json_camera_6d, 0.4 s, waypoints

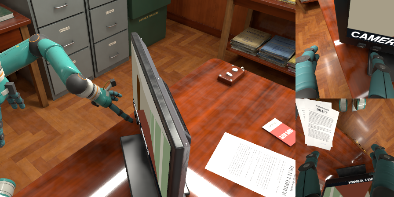R -386 65 816, -1 77 63, -4 -63 77, 126, tips 0 -75 146, 12 74 147, -12 74 147. L -99 37 1169, 64 37 67, 40 59 -70, 126, tips 0 76 146, 12 -74 147, -12 -74 147. Camera 850, 0 -77 -63
{"right": {"position": [-0.386, 0.065, 0.816], "rotation": [-0.999, 0.020, -0.033, -0.039, -0.634, 0.772], "gripper": 0.126, "thumb": [0.000, -0.075, 0.146], "index": [0.012, 0.074, 0.147], "middle": [-0.012, 0.074, 0.147]}, "left": {"position": [-0.099, 0.037, 1.169], "rotation": [0.658, -0.718, -0.227, 0.399, 0.588, -0.704], "gripper": 0.126, "thumb": [0.000, 0.076, 0.146], "index": [0.012, -0.074, 0.147], "middle": [-0.012, -0.074, 0.147]}}

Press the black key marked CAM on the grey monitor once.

{"right": {"position": [-0.387, 0.065, 0.816], "rotation": [-0.999, 0.021, -0.033, -0.039, -0.634, 0.772], "gripper": 0.126, "thumb": [0.000, -0.075, 0.146], "index": [0.012, 0.074, 0.147], "middle": [-0.012, 0.074, 0.147]}, "left": {"position": [-0.170, 0.024, 1.135], "rotation": [0.658, -0.719, -0.224, 0.402, 0.587, -0.703], "gripper": 0.126, "thumb": [0.000, 0.075, 0.146], "index": [0.012, -0.074, 0.147], "middle": [-0.012, -0.074, 0.147]}}
